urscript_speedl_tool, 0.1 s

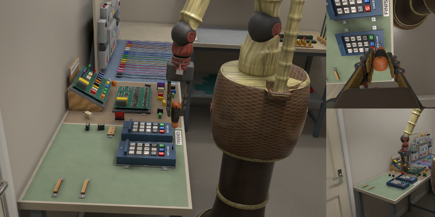R 74 580 1164, -3 100 -1, 100 3 -4, 31. Base. Camera 797, 2 44 90, 100 -5 0

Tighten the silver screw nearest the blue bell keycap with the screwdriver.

speedl(in_tool([0.002, 0.001, -0.006, -0.03, -0.03, -1.58]), a=5)
rq_move(213)
set_base([0.000, 0.000, 0.00])
